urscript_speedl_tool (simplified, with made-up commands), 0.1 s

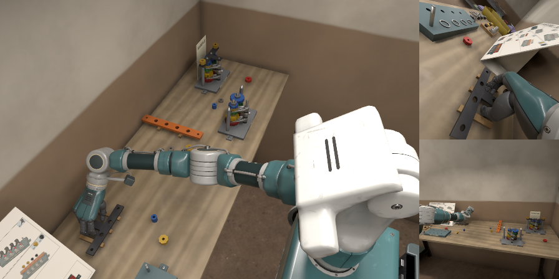R -357 905 457, -7 100 -6, -34 -8 -94, 34, tips 15 22 124, 24 72 125, 6 72 125, -10 40 66, -22 39 60. Base. Camera 924, 0 74 67, 100 0 0

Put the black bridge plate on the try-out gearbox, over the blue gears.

speedl(in_tool([0.002, -0.004, 0.018, 0.00, 0.00, 0.00]), a=5)
rq_move(164)
set_thumb([0.000, 0.000, 0.000])
set_index([0.000, 0.000, 0.000])
set_middle([0.000, 0.000, 0.000])
set_ring([0.000, 0.000, 0.000])
set_little([0.000, 0.000, 0.000])
set_base([0.000, 0.000, 0.00])
